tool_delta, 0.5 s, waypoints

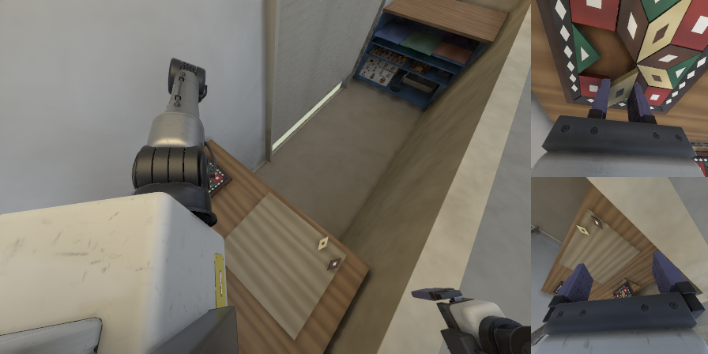R 328 424 -92, 0 100 0, 16 0 -99, 94. L -368 797 410, 0 100 0, 73 0 -68, 30. Base. Camera 1669, 0 88 47, 100 0 0

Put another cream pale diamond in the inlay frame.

R500500500 L500498505500500500470 B500500500
